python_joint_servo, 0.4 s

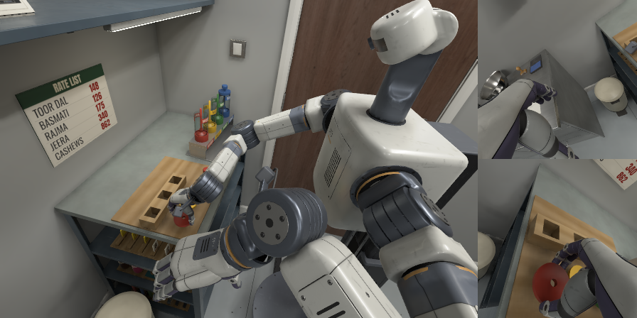R joints 58 14 -81 94 23 -101 101, 546 -19 912, 0 0 -100, 88 -48 0, 58, tips 15 6 125, 24 79 125, 6 79 125, -10 41 58, -21 40 52. L joints 121 88 -97 140 -100 82 -127, 400 311 1185, 0 0 -100, -100 0 0, 96, tips 15 12 123, 21 -106 124, 4 -106 125, -13 -107 122, -28 -104 102. Torso joints 779. Base. Camera 350 499 1589, 2 -79 -61, -99 -9 7
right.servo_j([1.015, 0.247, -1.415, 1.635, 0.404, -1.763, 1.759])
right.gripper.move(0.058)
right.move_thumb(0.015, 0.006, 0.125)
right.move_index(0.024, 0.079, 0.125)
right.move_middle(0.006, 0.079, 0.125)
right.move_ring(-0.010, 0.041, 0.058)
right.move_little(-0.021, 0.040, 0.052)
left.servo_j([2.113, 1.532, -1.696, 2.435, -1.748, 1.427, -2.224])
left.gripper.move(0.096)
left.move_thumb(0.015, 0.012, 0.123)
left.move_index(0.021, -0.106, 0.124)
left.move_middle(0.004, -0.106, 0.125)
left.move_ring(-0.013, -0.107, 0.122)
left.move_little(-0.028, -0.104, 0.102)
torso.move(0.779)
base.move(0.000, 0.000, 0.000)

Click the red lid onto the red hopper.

right.servo_j([1.083, 0.490, -1.366, 1.843, 0.509, -1.706, 1.629])
right.gripper.move(0.043)
right.move_thumb(0.017, 0.038, 0.120)
right.move_index(0.023, 0.062, 0.122)
right.move_middle(0.006, 0.063, 0.121)
right.move_ring(-0.011, 0.042, 0.056)
right.move_little(-0.021, 0.041, 0.051)
left.servo_j([2.113, 1.533, -1.696, 2.436, -1.749, 1.426, -2.225])
